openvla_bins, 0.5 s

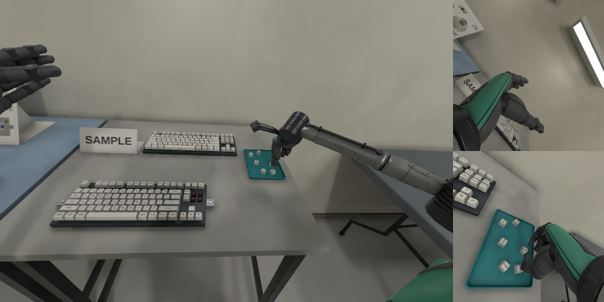R 174 38 668, -7 82 56, 23 -53 81, 8, tips 17 31 106, 18 64 108, 6 43 74, -10 40 66, -22 39 60. L -290 -143 286, 74 -48 48, 67 51 -53, 96, tips 15 12 123, 21 -106 124, 4 -106 125, -13 -107 122, -28 -104 102. Camera 1247, 8 -82 -57

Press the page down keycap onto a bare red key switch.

127 137 138 126 129 129 22 128 128 128 128 128 128 128 128 128 128 128 128 128 128 128 128 128 128 128 128 128 255 128 128 128 128 128 128 128 128 128 128 128 128 128 128 128
